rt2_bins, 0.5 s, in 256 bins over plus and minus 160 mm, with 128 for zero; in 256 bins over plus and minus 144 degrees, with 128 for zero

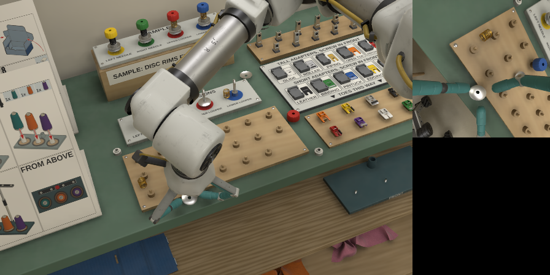R 334 -490 -6, 3 -42 -90, -82 -53 22, 39, tips 0 -26 168, 22 13 168, -22 13 168. Base. Camera 368 112 732, -10 -71 -70, -97 22 -9

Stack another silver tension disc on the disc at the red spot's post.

0 128 128 118 128 128 128 198 128 128 128 128 128 128 128 128 128 128 128 128
